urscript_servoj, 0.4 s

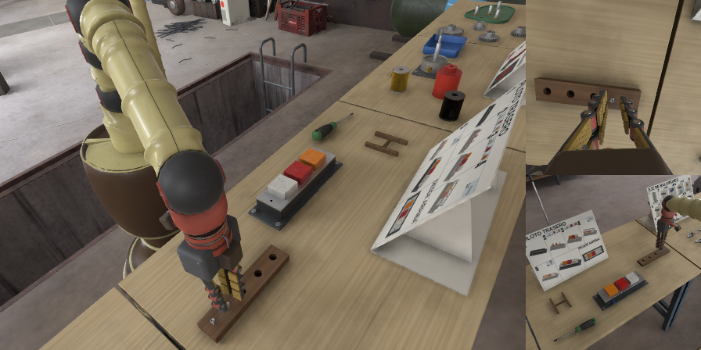R joints 22 38 10 65 0 66 -31, 714 -275 68, 0 1 -100, 15 -99 -1, 22. Torso joints 73. Base. Camera 1005 -462 628, -51 56 -65, 78 62 -8
servoj([0.3854, 0.6705, 0.1752, 1.1316, 0.0084, 1.1583, -0.5367])
rq_move(213)
set_torso([0.073])
set_base([0.000, 0.000, 0.0000])

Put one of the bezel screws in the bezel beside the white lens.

servoj([0.3840, 0.6667, 0.1804, 1.1387, 0.0046, 1.1442, -0.5331])
set_base([0.000, 0.000, -0.0003])
